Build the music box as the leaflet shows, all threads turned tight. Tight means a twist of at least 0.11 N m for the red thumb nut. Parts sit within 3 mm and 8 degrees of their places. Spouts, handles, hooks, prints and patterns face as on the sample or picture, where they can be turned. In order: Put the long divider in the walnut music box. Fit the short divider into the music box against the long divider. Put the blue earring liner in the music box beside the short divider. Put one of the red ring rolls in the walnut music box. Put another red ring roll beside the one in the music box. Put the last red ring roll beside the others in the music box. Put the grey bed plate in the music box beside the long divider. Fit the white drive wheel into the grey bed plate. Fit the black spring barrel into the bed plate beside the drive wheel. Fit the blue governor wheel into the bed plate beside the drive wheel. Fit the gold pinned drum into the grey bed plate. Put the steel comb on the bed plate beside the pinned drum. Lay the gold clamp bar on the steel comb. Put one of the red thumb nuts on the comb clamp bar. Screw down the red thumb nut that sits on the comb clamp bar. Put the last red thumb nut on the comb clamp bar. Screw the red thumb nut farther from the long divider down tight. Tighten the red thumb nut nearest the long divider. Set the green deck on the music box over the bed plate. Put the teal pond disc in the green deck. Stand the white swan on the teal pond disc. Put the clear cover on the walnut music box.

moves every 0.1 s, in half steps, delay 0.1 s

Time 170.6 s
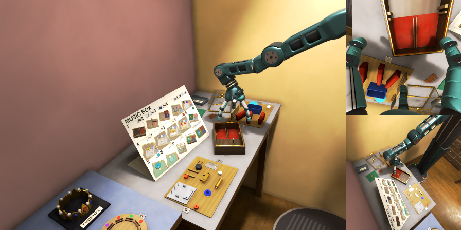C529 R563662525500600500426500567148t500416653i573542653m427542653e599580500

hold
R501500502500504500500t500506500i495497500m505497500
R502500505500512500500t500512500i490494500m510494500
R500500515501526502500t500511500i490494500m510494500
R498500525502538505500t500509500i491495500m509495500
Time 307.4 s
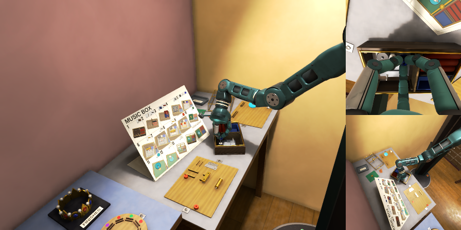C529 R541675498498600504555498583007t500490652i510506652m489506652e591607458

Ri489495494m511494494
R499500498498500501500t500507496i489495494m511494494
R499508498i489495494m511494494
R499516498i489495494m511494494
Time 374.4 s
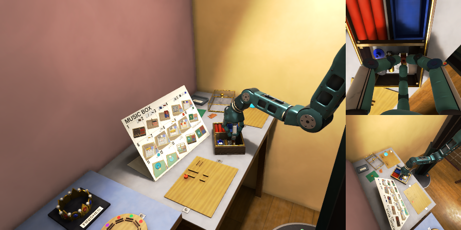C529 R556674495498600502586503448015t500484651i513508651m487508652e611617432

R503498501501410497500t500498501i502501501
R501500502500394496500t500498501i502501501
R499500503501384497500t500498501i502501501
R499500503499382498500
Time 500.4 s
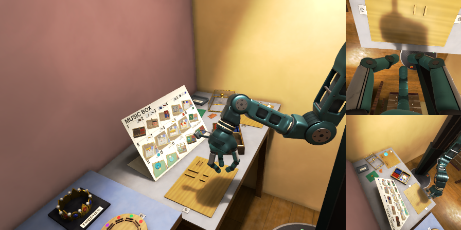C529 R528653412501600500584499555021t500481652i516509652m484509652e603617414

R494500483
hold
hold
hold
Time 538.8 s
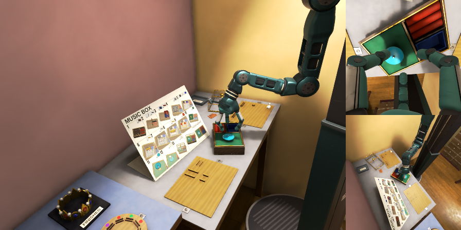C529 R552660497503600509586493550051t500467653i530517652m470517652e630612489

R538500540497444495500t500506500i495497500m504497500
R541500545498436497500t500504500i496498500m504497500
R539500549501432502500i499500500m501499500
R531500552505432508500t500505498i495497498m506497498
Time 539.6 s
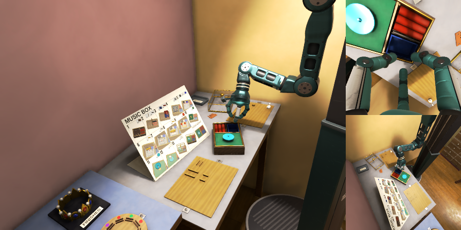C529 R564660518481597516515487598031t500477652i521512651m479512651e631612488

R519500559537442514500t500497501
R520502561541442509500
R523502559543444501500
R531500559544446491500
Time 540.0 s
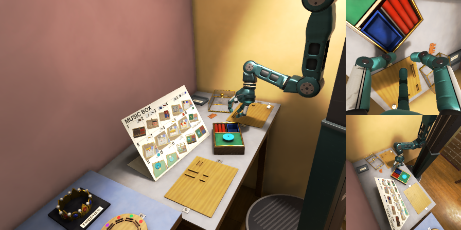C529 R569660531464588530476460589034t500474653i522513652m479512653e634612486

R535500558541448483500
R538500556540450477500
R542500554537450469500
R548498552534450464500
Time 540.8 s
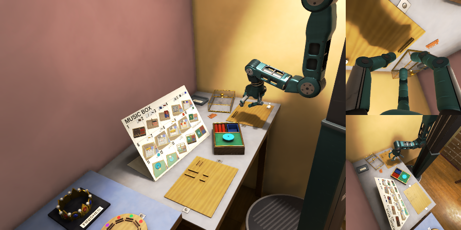C529 R588660552474587542411462524034t500474653i522513652m479512653e633612486

R554500529495448456500
R553498523488446455500
R552500521481446460500
R549502521477444465500
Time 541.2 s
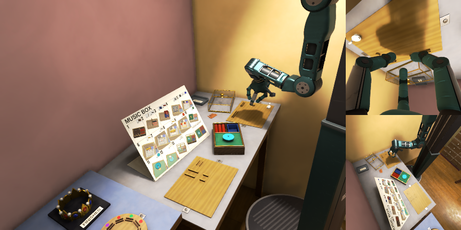C529 R600660557489595528401492488034t500474653i522513652m479512653e631612488

R549506521474442471500
R549510521473440477500
R548518524476438482500
R544522528481434489500
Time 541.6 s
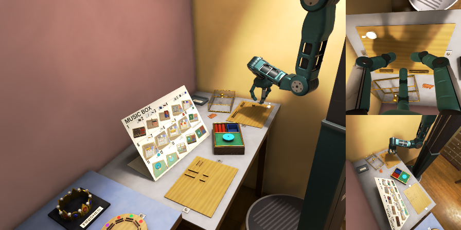C529 R611663561498600507415502448034t500474653i522513652m479512653e629612491

R544526536488432493500
R544528543495432496500
R544530546499432498500
R541528545500434500500
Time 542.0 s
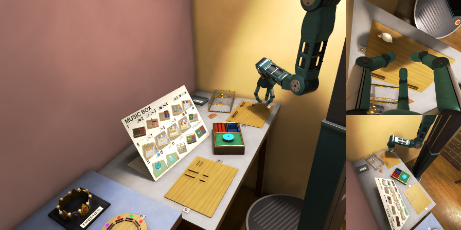C529 R620668570501600500450500414034t500474653i522513652m479512653e629612491

R538524540501442502500
R531520533501454502500
R520514520502470499500
R512508511502482499500
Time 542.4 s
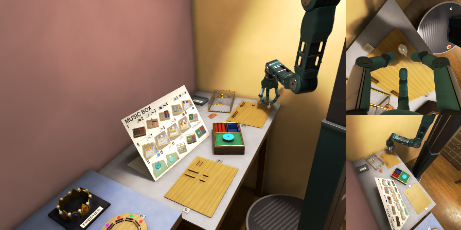C529 R627673577500600500481500402034t500474653i522513652m479512653e629612494

hold
hold
hold
hold
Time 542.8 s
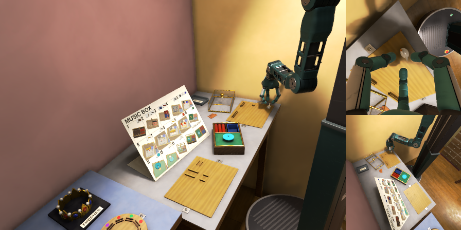C529 R627673577500600500484500401034t500474653i522513652m479512653e630612494

R500512500500502500500
R500524500500506500500
R499536498500508500500
R500542500500506500500
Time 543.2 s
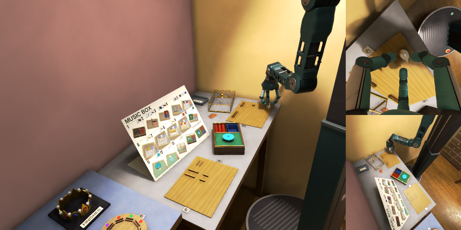C529 R627678577500600500481500402034t500474653i522513652m479512653e629612495

R500536500
R500524500500502500500
hold
hold
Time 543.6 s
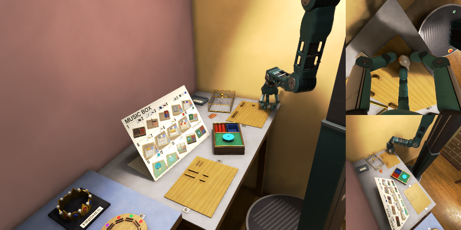C529 R627683577500600500479500402034t500474653i522513652m479512653e629612496

Rm499501500
R502502499
Rt500503500i498499500m502499500
Rt500509500i493496500m508496500
Rt500503499i498499499m502499499
Rt500505498i493496497m506496497
Rt500508496i489494495m510494495
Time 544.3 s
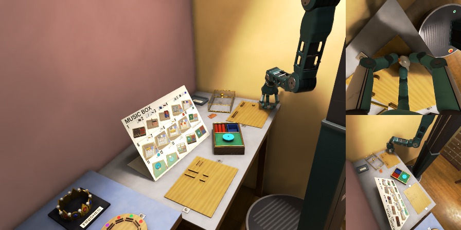C529 R627683577500600500479500402024t500480652i518511652m483510652e629612496

Rt500509497i488493496m511493496
Ri490494496
R500496500
R500490500t500505499i493496497m505497498
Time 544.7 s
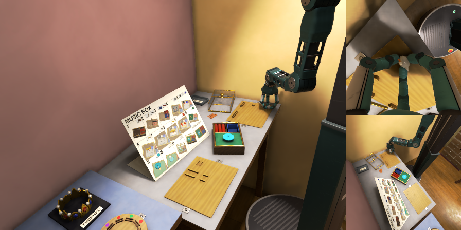C529 R627683577500600500479500402019t500482651i516509652m485508651e629612495

R498478501
R498466501t500505498
R500458500m506497497
R502458499
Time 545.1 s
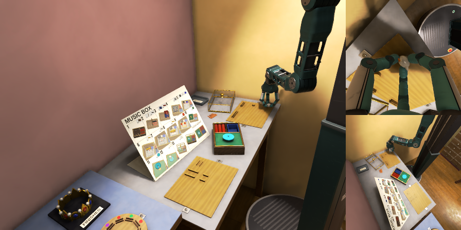C529 R627678577500600500479500402020t500482652i516509652m485509652e629612494

R500466500
R500476500
R500488500
R500496500
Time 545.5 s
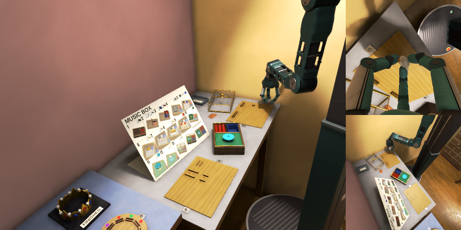C529 R627671577500600500479500402020t500482652i516509652m485509652e629612494

hold
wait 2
R492494491500498500500
R479486478500496500500
R462476460500492500500
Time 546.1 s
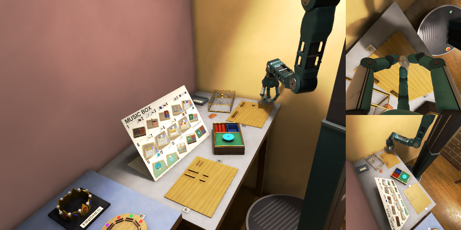C529 R626670576500600500480500402020t500482652i516509652m485509652e630612492

R450468444500488500500
R438462430500486500500
R431460423498484501500i492495496m507496497
R428466421498482501500t500507497i491494495m508496496
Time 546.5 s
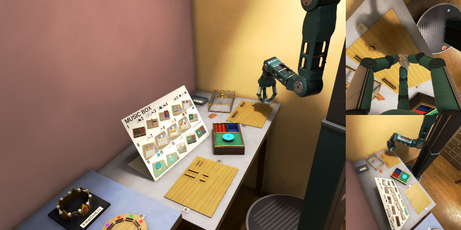C529 R615663564501600500489501401020t500482652i516509652m485509652e632612482

R428474421498482501500i490493495m509495496
R426484419498482501500i490493495
R424492418498482501500
R423496417498482501500i490493495
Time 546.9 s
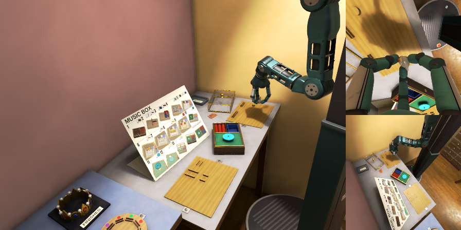C529 R600658547501600500502500400019t500482652i516509652m485508652e640610477

R423500417498482501500
R422500415498482501500
R423502417498484501500
R423504417497484499500
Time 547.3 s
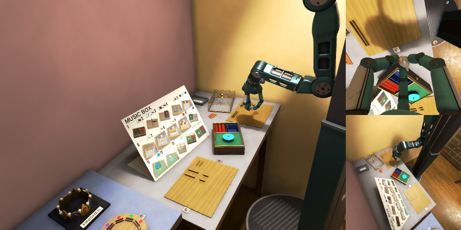C529 R584658529501600501515500401019t500482652i516509652m485508652e644611483

R423506417497482499500
R420508416498482501500
R423514417498482501500
R423520417497482499500
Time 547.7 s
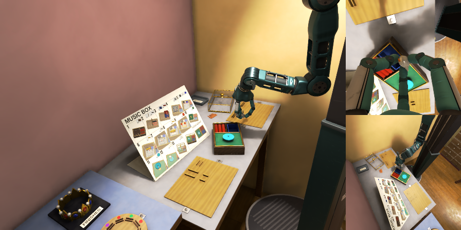C529 R568659511501600501527500404019t500482652i516509652m485508652e636612489

R425522420497484499500
R432522427498486501500
R444520439498486501500
R460514457498490501500
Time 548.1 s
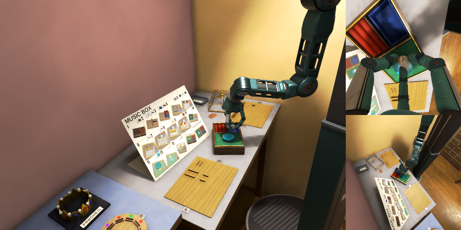C529 R553664495501600500538500408019t500482652i516509652m485508652e623612488

R477508475498494501500i490493495
R491504489t500506497i492494496m507496496
Rt500505498i494495497m505497497
Ri494495497
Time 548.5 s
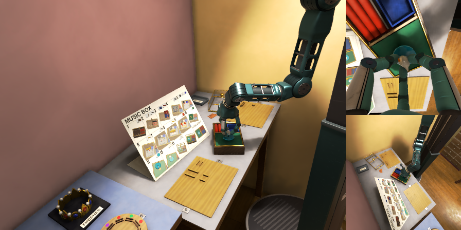C529 R549666490501600500542499409019t500482652i516509652m485508651e620611487

Ri494495496
Ri494495497
Ri493494497
Ri493494497
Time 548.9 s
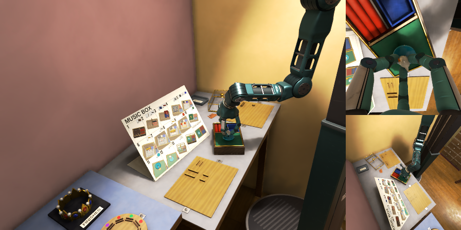C529 R549666490501600500542499409020t500482652i516509652m485509651e620611487

R502500499502498499500i493494497
R502500499503496501500i493494496
R502500499503496501500i493494496
R502502499500492500500i493494496
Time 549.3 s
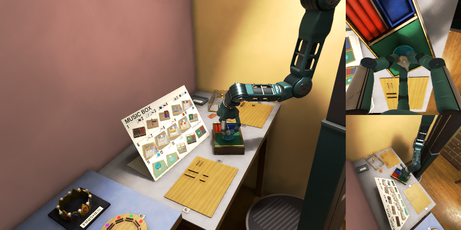C529 R549666490501600501543501410020t500482652i516509652m485509651e621611487

R500504500500486500500i493494497
R500506500500492500500i493494497
R500506500500508500500i493494497
R500504500500520500500i493494496
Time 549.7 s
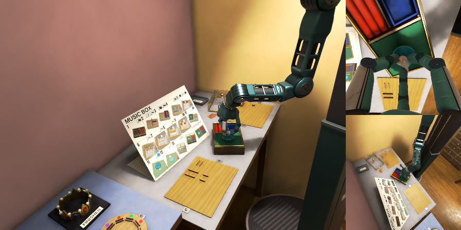C529 R549667490501600501548500412020t500482652i516509652m485509651e621611487

R500504500500524500500i493494496
Ri493494496
R500504500500498500500i493494496
R500504500500488500500i493494496
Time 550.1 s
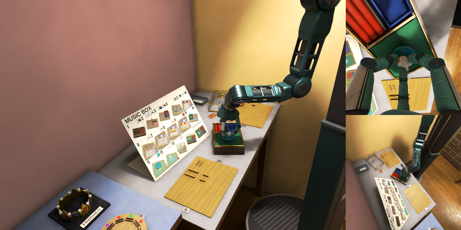C529 R549667490501600501537501407020t500482652i516509652m485509651e620611487

R500504500500490500500i493494496m505497498
R500502500500494500500i493494496
Ri493494496
Ri492494496m507497498
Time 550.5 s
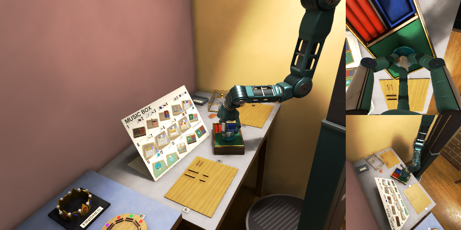C529 R549668490501600501543501410020t500482652i516509652m485509651e621611487

Ri492494496m507497497
Rt500507497i492493495m508496496
Rt500503499i496496498m504498498
Rt500499500i499500500m499500500
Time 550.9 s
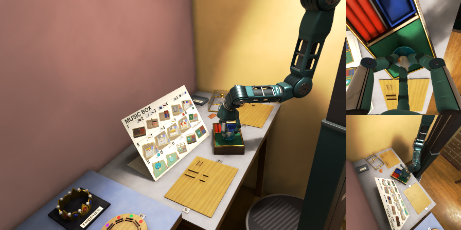C529 R549668490501600501543501410019t500482652i516509652m485508651e621611487

Ri501500500
Rt500498500i501501500m498501500
Rt500498500i502501500m498501500
Rt500498500m498501500
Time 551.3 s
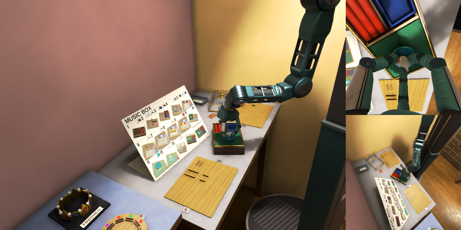C529 R549668490501600501543501410025t500479652i518511652m483510652e621611487

Rm498501500
Rt500499500i501501500m498501500
R500496500t500499500
R500492500500496500500i501501500
R500486500500484500500m499501500
R501480502498468501500m499501500
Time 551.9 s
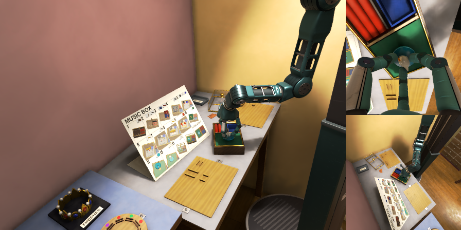C529 R549667490501600501545501411028t500477652i519511652m481511652e621611487

R503478501498456501500m499501500
R503480501498448501500m499500500
R502484499500452500500m500500501
R500488500500464500500
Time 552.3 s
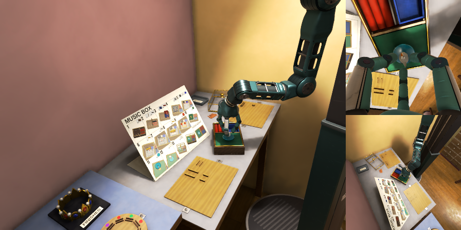C529 R549663490500600500571500430030t500477652i520511652m480512652e627612489

R500494500500478500500
R500496500
hold
hold
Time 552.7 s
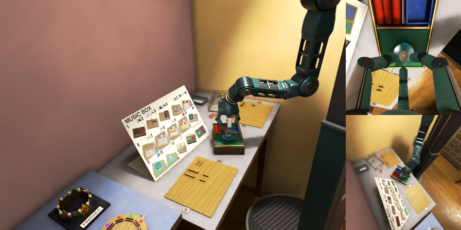C529 R549661490500600500580500440029t500477652i520511652m480512653e628612489

hold
Rt500504500i496498500m505497500
hold
Rt500504500
Rt500504500i496498500m505497499
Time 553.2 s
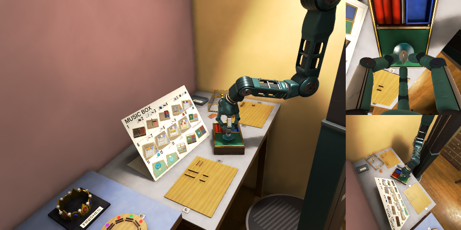C529 R549661490500600500580500440021t500481652i517510652m484509653e628612489

Rt500504500i496498500m505497499
Rt500504500i496498500m505497500
Rt500504500i496498500m504498500
Rt500504500i496498500m504498500
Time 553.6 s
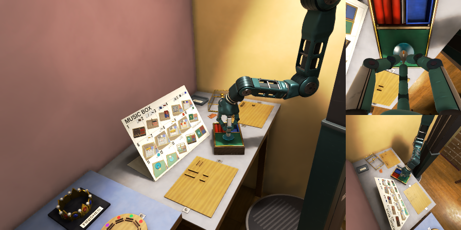C529 R549661490500600500580500440011t500486652i513507652m489506652e628612489

Rt500504500i496498500m504498500
Rt500504500i496498500m504498500
Rt500504500i496498500m504498500
Rt500504500i496497500m504498500
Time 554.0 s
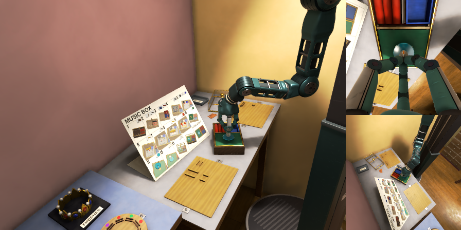C529 R549661490500600500580500440002t500490652i509505653m493504653e628612489

Rt500505500i495497500
Rt500504498i495497497m506497497
Rt500505497i494496496m507496496
Rt500505497i493496496
R500502500t500505498
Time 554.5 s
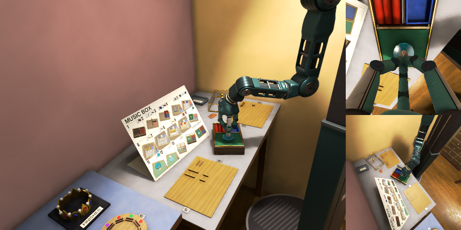C529 R549661490500600500580500440000t500492653i507504653m494504653e628612489

hold
R500502500
R500502500
R500506500
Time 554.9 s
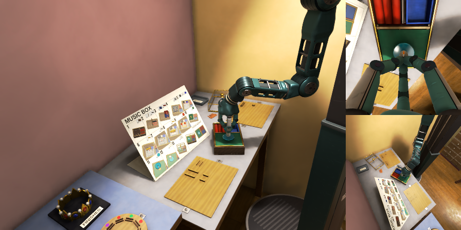C529 R549662490500600500580500440000t500492653i507504653m494504653e628612489

R500510500
R500512500i494497497
R500512500
R502512499t500504498
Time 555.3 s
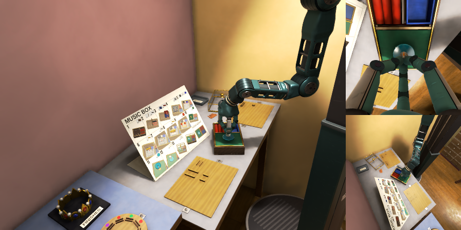C529 R549664490500600500580500440000t500492653i507504653m494504653e628612489

R502516499
R500516500
R501520502i495497497
R501524502499500498500
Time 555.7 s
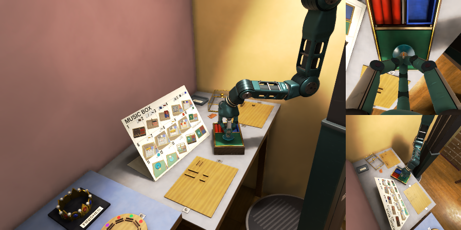C529 R549664490499600501580501440000t500492653i507504653m494504653e628612489

R501526502
hold
R501526502m506497497
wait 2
R500516500t500502498i496498498m504498498
R500506500t500495499i502501499m497501499
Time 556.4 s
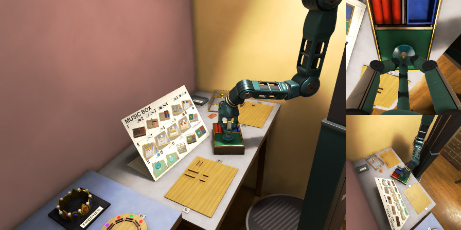C529 R549665490499600500580501440000t500492653i507504652m493504652e628612489

R501486502t500488499i509505500m490506500
R503464501t500487501i511506501m488507501
R502456499t500491501m490506501
R502468499
